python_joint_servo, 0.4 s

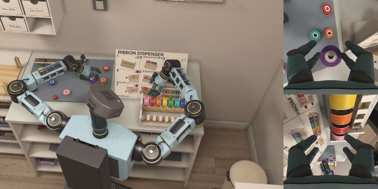R joints 110 33 -105 78 -52 77 28, 532 -88 160, -7 40 -91, -98 -20 -1, 66, tips 19 -41 131, 19 41 131, -19 42 131, -19 -42 131. L joints 113 79 -110 114 -88 57 -40, 524 289 124, 49 -28 -83, 14 -91 39, 70, tips 18 43 131, 19 -43 131, -19 -34 131, -19 35 131. Torso joints 570. Base. Camera -611 -408 1544, 60 20 -77, 35 -94 2
right.servo_j([1.923, 0.574, -1.838, 1.356, -0.912, 1.345, 0.493])
right.gripper.move(0.066)
right.move_thumb(0.019, -0.041, 0.131)
right.move_index(0.019, 0.041, 0.131)
right.move_middle(-0.019, 0.042, 0.131)
right.move_ring(-0.019, -0.042, 0.131)
left.servo_j([1.976, 1.373, -1.920, 1.989, -1.534, 0.987, -0.706])
left.gripper.move(0.070)
left.move_thumb(0.018, 0.043, 0.131)
left.move_index(0.019, -0.043, 0.131)
left.move_middle(-0.019, -0.034, 0.131)
left.move_ring(-0.019, 0.035, 0.131)
torso.move(0.570)
base.move(0.000, 0.000, 0.000)

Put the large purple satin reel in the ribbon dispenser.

right.servo_j([1.835, 0.444, -1.728, 1.344, -0.797, 1.150, 0.613])
right.gripper.move(0.067)
right.move_thumb(0.019, -0.042, 0.131)
left.servo_j([1.944, 1.253, -1.883, 2.080, -1.465, 0.741, -0.538])
left.move_middle(-0.019, -0.026, 0.130)
left.move_ring(-0.019, 0.028, 0.130)
